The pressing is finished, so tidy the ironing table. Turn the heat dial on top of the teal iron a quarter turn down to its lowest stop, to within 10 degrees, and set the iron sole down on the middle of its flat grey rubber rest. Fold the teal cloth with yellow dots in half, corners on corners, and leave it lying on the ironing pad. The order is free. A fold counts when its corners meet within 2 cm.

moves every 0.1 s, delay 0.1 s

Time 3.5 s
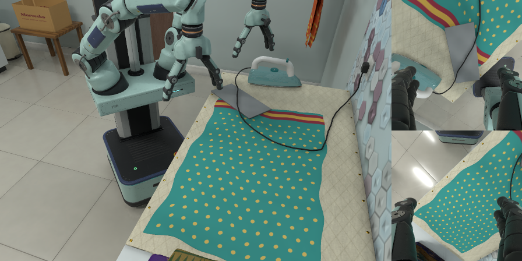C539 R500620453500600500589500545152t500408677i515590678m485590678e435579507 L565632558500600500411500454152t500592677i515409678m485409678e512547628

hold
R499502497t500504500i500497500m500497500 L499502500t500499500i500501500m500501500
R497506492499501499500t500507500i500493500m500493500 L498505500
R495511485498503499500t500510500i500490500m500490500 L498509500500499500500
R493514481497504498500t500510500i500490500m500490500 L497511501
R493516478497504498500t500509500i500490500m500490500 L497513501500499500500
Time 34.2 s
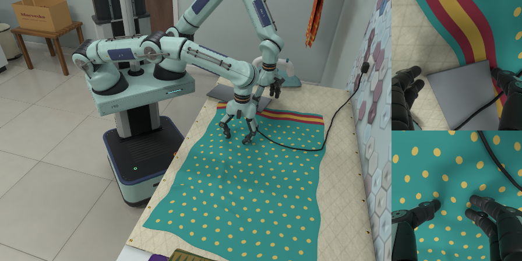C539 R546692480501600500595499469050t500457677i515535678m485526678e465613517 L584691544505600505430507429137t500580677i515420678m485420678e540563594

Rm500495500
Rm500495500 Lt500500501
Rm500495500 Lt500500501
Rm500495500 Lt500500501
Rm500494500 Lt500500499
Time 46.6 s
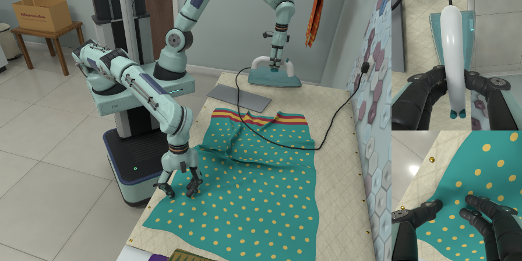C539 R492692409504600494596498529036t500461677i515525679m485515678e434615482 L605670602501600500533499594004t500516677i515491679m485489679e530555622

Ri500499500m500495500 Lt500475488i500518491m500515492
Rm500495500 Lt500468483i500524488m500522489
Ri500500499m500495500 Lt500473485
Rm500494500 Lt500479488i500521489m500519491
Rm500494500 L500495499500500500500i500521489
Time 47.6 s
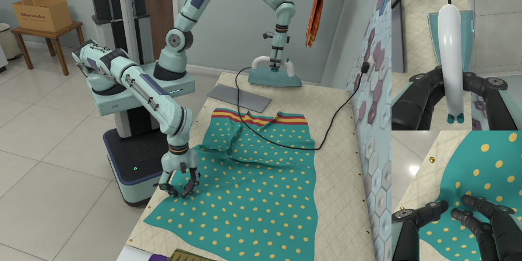C539 R492693409504600494596498529000t500483671i515509673m485493672e434615482 L605671602500600501533499594000t500506673i515496676m485495676e531555622

Rt500517494i500485495m500487494
Ri500493499
Rt500490506i500514509m500509506
Rt500493505i500512508m500513505
Rt500496504i500507506m500511504
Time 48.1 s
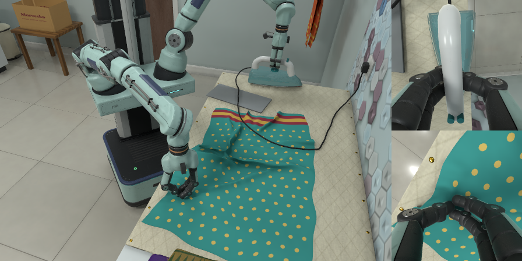C539 R492693409504600494596498529000t500482674i515506676m485499676e433615482 L605671602500600501533499594000t500506673i515496676m485495676e531555622

Rt500499503i500500503m500503502
Rt500501502i500499502
R499500500t500503501i500497501m500498500 L499499500
Rt500505500
Rt500505500i500497500
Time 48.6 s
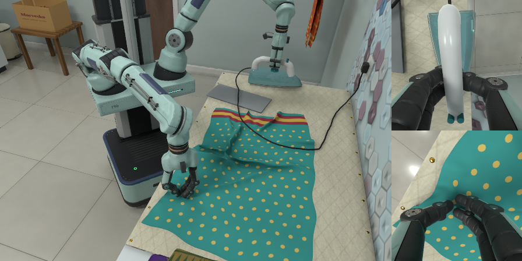C539 R492692409504600494596498529000t500485677i515504678m485502678e433615482 L605671602500600501533499594000t500506673i515496676m485495676e531555622

Rt500505500
Rt500505500
Rt500505500
Rt500506500
Rt500506500
R500501500t500500499i500506500m500505500 L500494499
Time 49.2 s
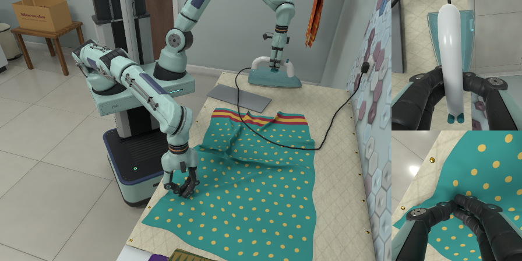C539 R492692409504600494596498529000t500491678i515504678m485504679e433615482 L605671602500600501533499594000t500506673i515496676m485495676e531555622

R500498500t500495498i500510499m500508499 L500488499
R500493500499500499500t500490498i500511499m500510499 L500481500t500480489i500521488m500518490
R500488500t500488499i500512500m500512500 L499475500
R500485501499500499500t500489501i500511501m500512501 L499469500499499500500
R500488501t500490501i500511501m500512501 L499471498499497500500
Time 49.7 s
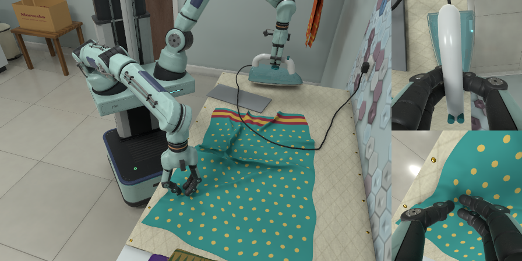C539 R492688409505600493596498529016t500479676i515518678m485518678e433612482 L605663602500600500532499595000t500506673i515497676m485495675e528554623

R499488501499501499500t500490501i500511500m500512500 L498477496499493500500
R499491501500505499500t500489500i500512500m500512500 L497484493500487500500
R500494502501508500500t500489500i500512500m500512500 L496488492500483500500
R501498503501511500500t500489500i500512500m500512500 L496490491500481500500
R501499505501513500500t500489500i500511500m500511500 L496490491500480500500
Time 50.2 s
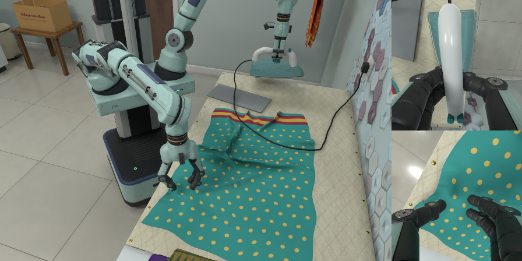C539 R492684410505600493598497521047t500465677i515534678m485534678e433609483 L604657599500600500513500599000t500506673i515497676m485495675e525552624

R500499505502513500500i500508500 L496490490500480500500
R500500505502513500500 L496490490499481500500
R501501504502513500500 L496490490499481500500
R501500505502513500500 L496490491499481500500
R501500505502513500500 L496491491500481500500
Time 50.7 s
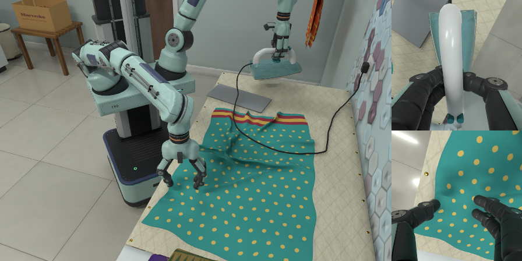C539 R493684412503600495600497495065t500456677i515543678m485543678e434609484 L602653593500600500474500597000t500506673i515497676m485495675e524552623

R500500505501513500500 L496491490500481500500
R500501505501513500500 L496490490500481500500
R500502504502512500500 L496490490500481500500
R500504503502511500500 L495491490500481500500
R500508502502508500500 L495492490499481499500
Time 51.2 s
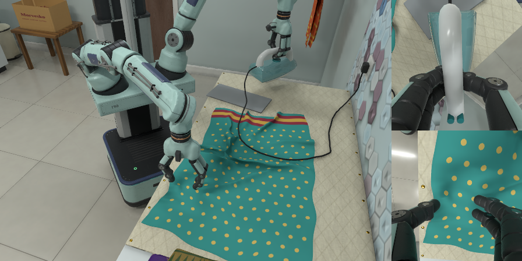C539 R493685415502600497597497474065t500456677i515543678m485543678e435610485 L600651589500600500445500584000t500506673i515497676m485495675e524551623

R500512502502504501500 L495492489499481499500
R499514500 L496492489500481500500
R500513499 L496493488500481500500
R499510500 L495494488500481500500
R499508501 L494494488500481500500
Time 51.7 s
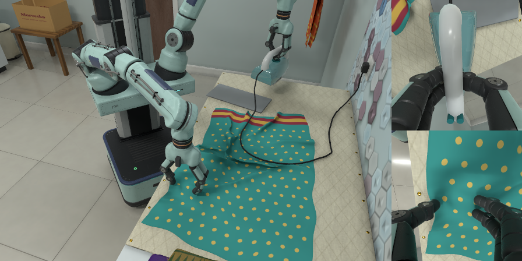C539 R493691415501600499595499469065t500456677i515543678m485543678e436614484 L598649583500600500420500560000t500506673i515497676m485495675e524551622

R499507500 L495494487500480500500
R500506500 L495495487500481499500
Ri500501500 L495495486500481499500
L495496486499481500500
R500506500 L495496485499481500500
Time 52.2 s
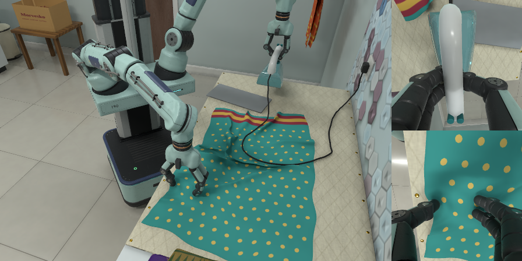C539 R493692415501600499595499469065t500455677i515543678m485543678e436614484 L596649576500600500404500529000t500506673i515497676m485495675e524551620

L494497485500481500500
Rm500501500 L494497485500481500500
L494497485500481500500
R499506500i500502501 L495496485500481499500
L495496485500480499500
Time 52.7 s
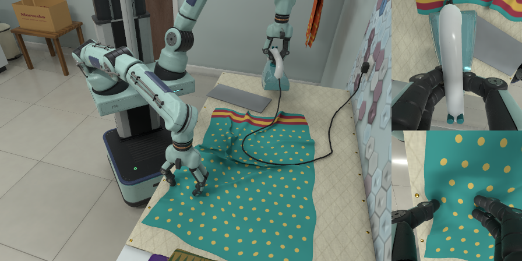C539 R493692415501600499595499469065t500455677i515543678m485543678e436614484 L593649568500600500400500494000t500506673i515497676m485495675e525552618

L495496486500480500500t500481490i500521488m500518490
L494497486500481500500
L492498487500481500500
L487499489500481500500
L480501492500481500500
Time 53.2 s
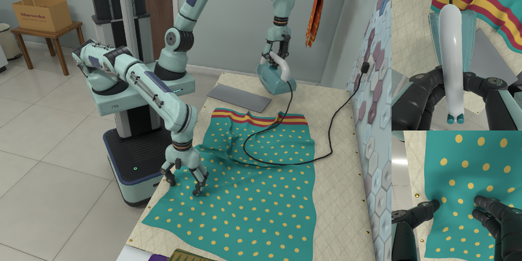C539 R493692415501600499595499469065t500455676i515543678m485543678e436614484 L590650561500600500408500460000t500506673i515497676m485495675e526552616

L472504496500481499500
Ri500502501 L466506499500481499500
L461507502500481500500
L459508503500481500500
L459509503500481500500
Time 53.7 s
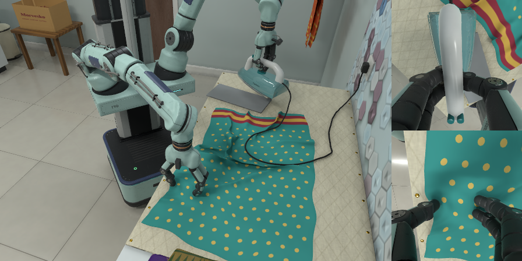C539 R493692415501600499595499469065t500455677i515543678m485543678e436614484 L572656560501600500430500429000t500506673i515497676m485495675e519549622

Rt500499500 L462508503500482501500
Ri500502501 L469506502500485501500
L479502501500490500500
L490499500
L498497500501499501500
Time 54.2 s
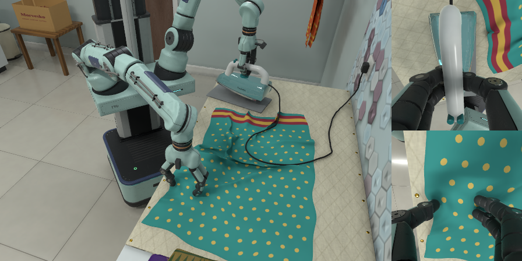C539 R493692415501600499595498469066t500455676i515543678m485543678e436614484 L558660561501600499447500415000t500506673i515497676m485495675e514548626

Ri500503501
hold
Rt500500501 L499496500
Rt500501501i500500501m500498500
Rt500504500i500495500m500495500 L499500499t500483491i500520489m500517491
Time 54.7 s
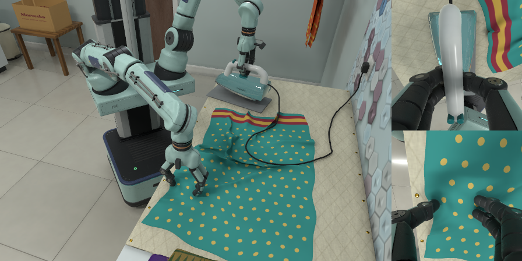C539 R493692415501600499595498469065t500455677i515543678m485543678e436614484 L558660561500600500447500415000t500506673i515497676m485495675e514548626

Rt500505500 L500505499t500484492i500519490m500516492
Rm500495500 L500511500
Rt500505500i500495500m500494500 L500512500
Rt500505500 L500510500t500485493
Rt500505500i500495500m500494500 L499507499
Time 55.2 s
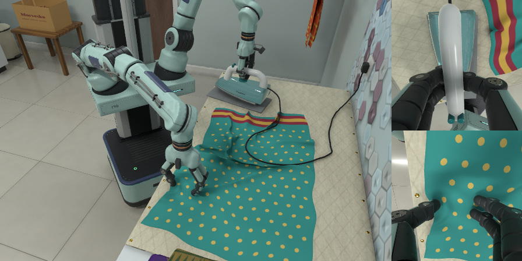C539 R493692415501600499595499469060t500457677i515542678m485537679e436614484 L558666561500600500447500415000t500506674i515497676m485495675e517548623

Rt500505500i500495500m500494500 L500504499
Rt500505500i500495500m500494500 L500501500
Rt500505500i500495500m500494500 L500499500i500518491m500515492
Rt500505500i500495500m500493499
R499507500501500501500t500506500i500495500m500493499
